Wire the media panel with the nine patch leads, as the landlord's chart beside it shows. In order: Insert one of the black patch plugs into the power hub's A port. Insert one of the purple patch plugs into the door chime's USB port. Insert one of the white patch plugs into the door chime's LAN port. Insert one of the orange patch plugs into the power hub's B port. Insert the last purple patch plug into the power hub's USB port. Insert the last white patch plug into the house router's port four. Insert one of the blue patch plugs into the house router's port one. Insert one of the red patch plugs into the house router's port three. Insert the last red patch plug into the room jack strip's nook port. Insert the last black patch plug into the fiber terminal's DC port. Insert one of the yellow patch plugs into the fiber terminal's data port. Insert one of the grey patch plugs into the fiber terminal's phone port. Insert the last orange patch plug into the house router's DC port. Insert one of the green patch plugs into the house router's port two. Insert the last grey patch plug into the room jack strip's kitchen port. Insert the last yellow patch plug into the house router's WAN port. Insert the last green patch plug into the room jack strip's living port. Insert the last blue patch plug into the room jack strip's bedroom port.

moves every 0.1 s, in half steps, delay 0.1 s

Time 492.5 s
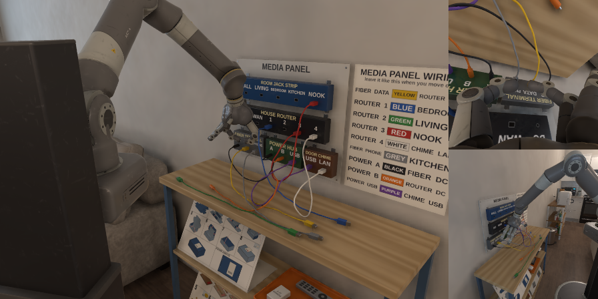C519 R514602571513593533413496548016t500479658i530625657m500519660r470625657e442479501

R473484480494464502500
R473484480494466502500
R473488480494466502500
R473498480494466502500
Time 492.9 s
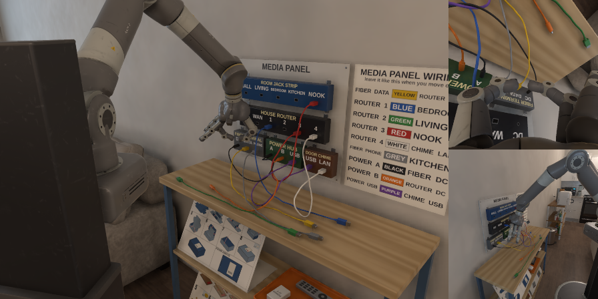C519 R508599566503595531403496523016t500479658i530625657m500518660r470625657e443475496

R473508480494466500500e513492489
R473518480494464500500
R473528480494464500500
R473536480494466500500
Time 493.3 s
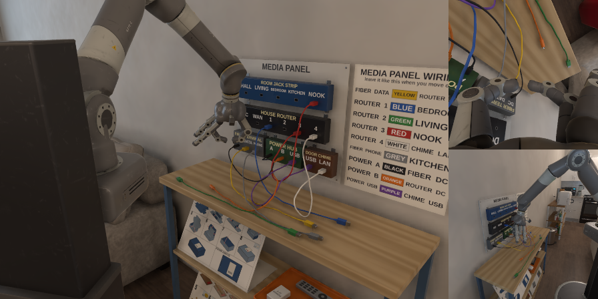C519 R502600562495596527400496496016t500479658i530625657m500518660r470625657e446473494

R471538481496466500500
R473540480495466498500
R475540480495466498500
R473542480495466498500
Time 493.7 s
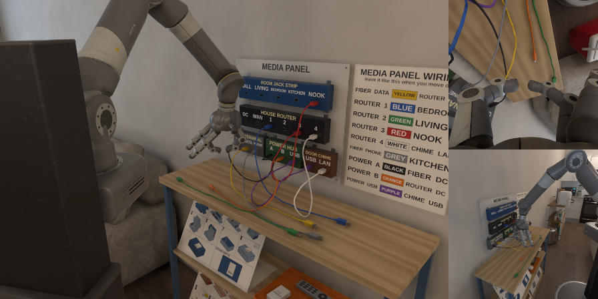C519 R496609557490597521405497470016t500479658i530625657m500518660r470625657e447475495

R473546480495466498500
R476556482495468498500
R482576486497476499500
R486584492497484499500
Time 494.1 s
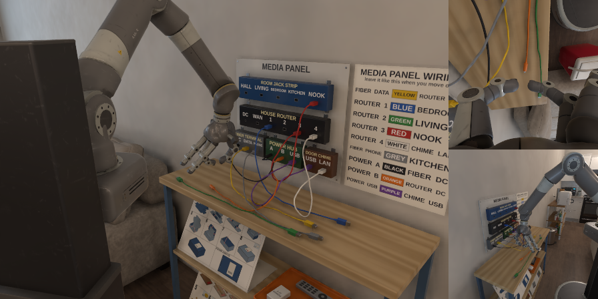C519 R490620553488598514416497446016t500479658i530625657m500518660r470625657e449479499

R494562496
R497532499
R501512497502500499500
R502506499
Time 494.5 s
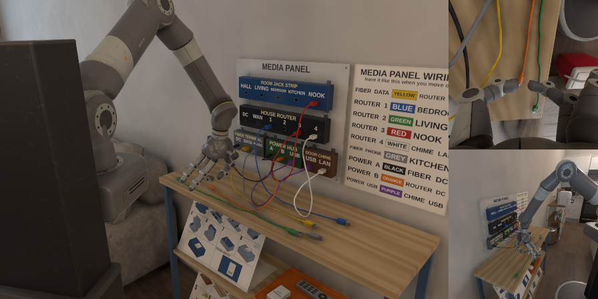C519 R488633552487598511420496440016t500479658i530625657m500518660r470625657e452487504

hold
hold
hold
hold
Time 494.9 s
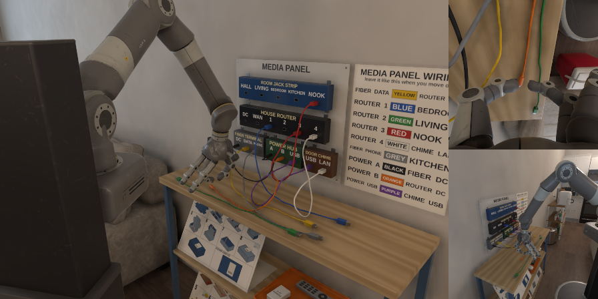C519 R488634552487598512420497440016t500479658i530625657m500518660r470625657e452487504

R495522504500510500500
R491544510500518500500
R491548510500516500500
R494538507500510500500
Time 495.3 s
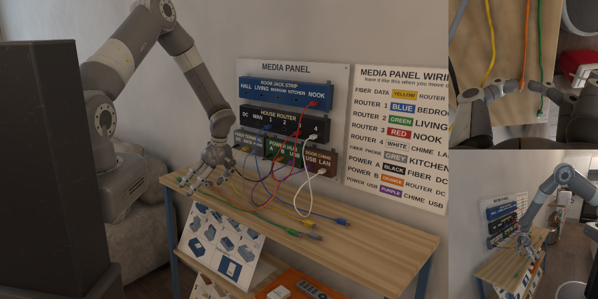C519 R487640553488598513415497447016t500479658i530625657m500518660r470625657e452490506

R497524503e513516506
R498514501e513508499
R502506499e504502500
hold
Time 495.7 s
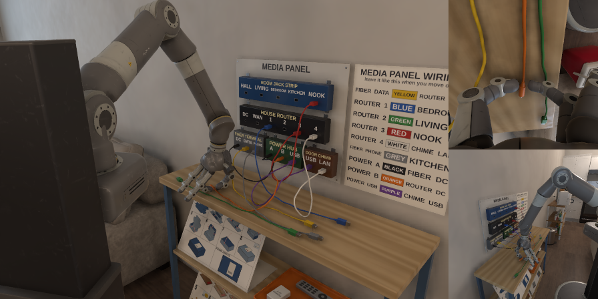C519 R487645554489598513414497450016t500480658i530625657m500518660r470625657e454494508

Rt500499500
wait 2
Rt500504500m500495500
hold
Rt500504501m500495500
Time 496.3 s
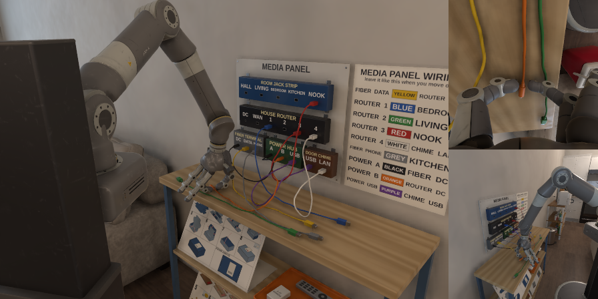C519 R487645554489598513414497449014t500480657i530625657m500517660r470625657e454494508

Rt500503501m500495500
Rt500503501
Rt500503500m500495500
Rt500499500m500499500
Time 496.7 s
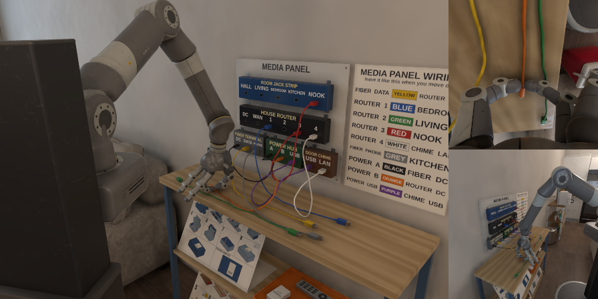C519 R487645553489598513414497449004t500484658i530625657m500512660r470625657e454494508

Rt500505497i500498502m500490494r500497503
Rt500511493i500494505m500481488r500493506
Rt500515491i500491508m500477484r500493506
R500496500t500515491i500492506r500492506
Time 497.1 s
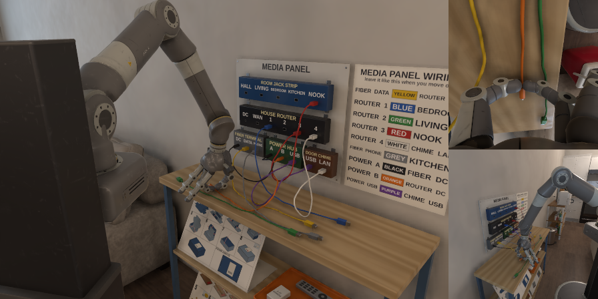C519 R487645553489598513414497449000t500485657i530623659m500508659r470622660e454494508

R500486500t500512494i500492506m500483490r500492506
R500476500t500508496i500492506m500487493r500492506
R500474500t500505498i500492505m500491496r500492505
R501476502t500504498i500493504m500494497r500493504
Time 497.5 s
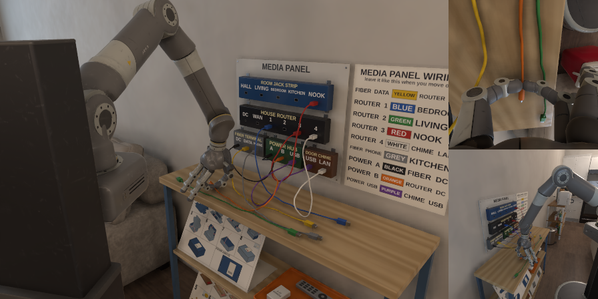C519 R487643553488598513414497449000t500486657i530612667m500508659r470612667e453492508

R500476500t500504498i500498501m500494497r500497502
R500480500i500498501r500497501
hold
Rt500505498m500492496
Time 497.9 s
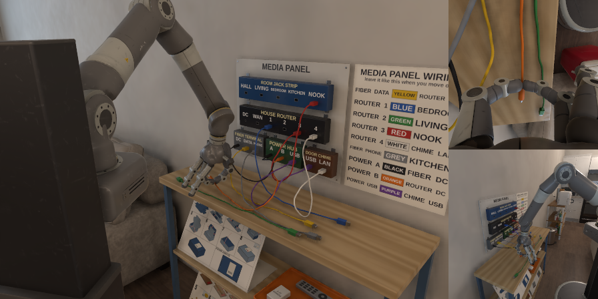C519 R487637553489598513414497449000t500486658i530606671m500508660r470606671e451489506

Rt500506497i500497501m500491495r500499501
hold
Ri500514491r500512493
Ri500514491r500514491
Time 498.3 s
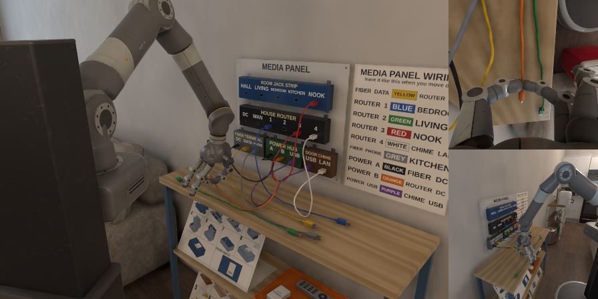C519 R487637553488598513414497449000t500487658i530602672m500508660r470603672e451489506

Ri500514490r500514490
Ri500512490r500511491
Rr500510491
Ri500506495
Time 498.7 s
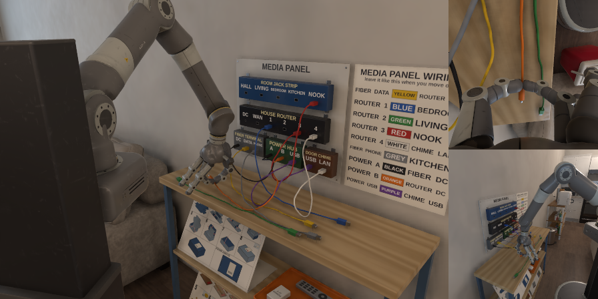C519 R487637553488598513414497449000t500487658i530620661m500508660r470620661e451489506

hold
hold
hold
hold
R501456504500506500500
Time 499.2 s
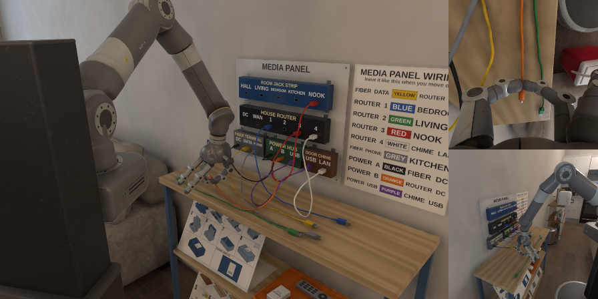C519 R487637553488598513414497449000t500487658i530626655m500508660r470626655e451489506

R505414509500514500500
R507410512500524500500
R509430518498532501500
R511446524496536501500
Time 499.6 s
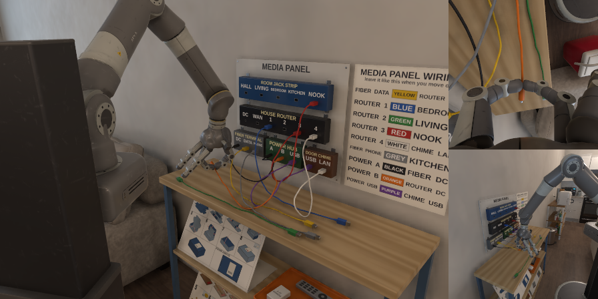C519 R488622555490598515408497462000t500487658i530626655m500508660r470626655e446481502

R512452525498536501500
R512460525497536499500
R515466527497536499500
R513472529498534501500
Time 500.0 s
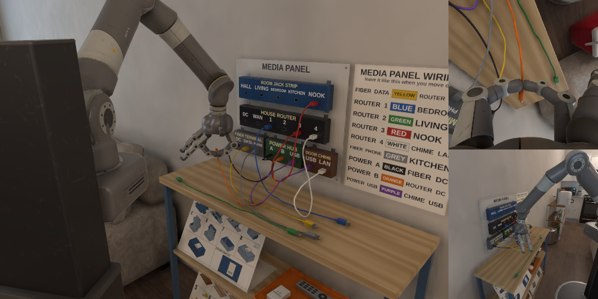C519 R491612561495599515401496489000t500487658i530626655m500508660r470626655e439478501

R513472529498534501500
R515472527498536501500e490506506
R513472529500536500500e491506505
R517472528500534500500e490508508
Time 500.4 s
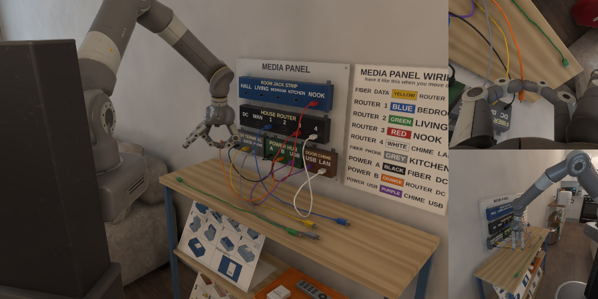C519 R494606567498599515402495517000t500487658i530626655m500508660r470626655e436480503

R515472527498534501500e489510511
R513472529498536501500
R513472529498536501500
R515472527500534500500
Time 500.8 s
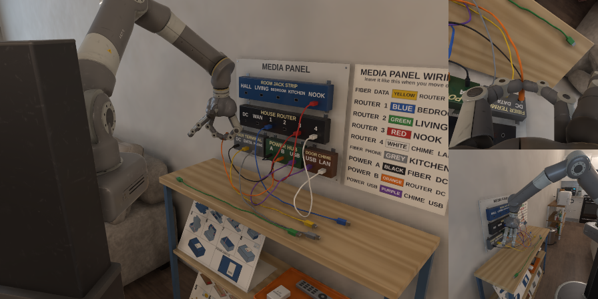C519 R497599574501599514410495543000t500487658i530626655m500508660r470626655e434482505

R515470528500534500500
R518468530498536501500
R524472534498534501500
R536490542501522502500
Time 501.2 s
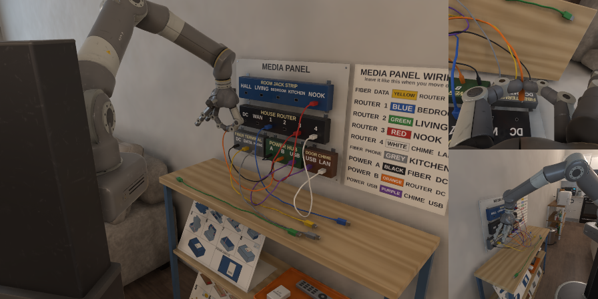C519 R501593580505599512425495566000t500487658i530626655m500508660r470626655e432485508

R544506543500510500500
R533510530
R514506514
R501500504
